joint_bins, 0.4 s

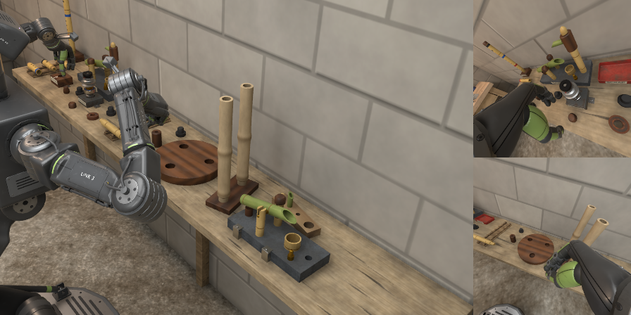R joints 100 80 -57 138 100 -80 72, 330 -201 310, -1 42 -91, 100 0 -1, 0, tips 15 42 124, 24 50 125, 6 51 125, -10 41 60, -22 40 55. L joints 126 86 -118 95 64 -74 53, 453 569 177, -1 -1 -100, -74 -67 1, 51, tips 15 -14 124, 23 -79 126, 6 -79 126, -9 -40 66, -21 -39 59. Torso joints 344. Base. Camera -307 -1266 971, 57 62 -53, 75 -66 4

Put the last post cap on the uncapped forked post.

128 128 128 128 128 128 128 0 128 128 128 128 128 128 128 128 128 128 128 128 128 128 128 92 112 114 113 108 144 200 135 128 128 128 128 128 128 128 128 128 128 128 128 128 128 128 128 128 128 128
